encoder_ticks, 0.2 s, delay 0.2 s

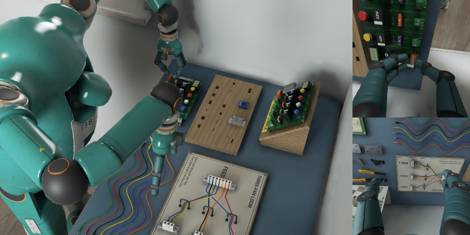R joints 93 66 -66 113 103 -95 -22, 401 -179 263, 0 0 -100, 0 100 0, 126, tips 0 -75 146, 12 74 147, -12 74 147. L joints 74 111 -103 127 82 -47 30, 271 454 61, 9 -1 -100, -99 5 -10, 14, tips 0 16 143, 12 -15 146, -12 -16 146. Torso joints 488. Base. Camera 620 -1148 1357, -14 72 -68, 97 24 5
3108,2798,1302,3329,3226,964,1800,126,0,-75,146,12,74,147,-12,74,147,2895,3316,872,3492,2983,1519,2387,14,0,16,143,12,-15,146,-12,-16,146,488,0,0,2048

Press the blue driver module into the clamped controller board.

3109,2799,1303,3330,3226,964,1800,126,0,-75,146,12,74,147,-12,74,147,2968,3214,907,3392,3070,1425,2664,38,0,28,145,12,-27,146,-12,-28,146,487,0,0,2048
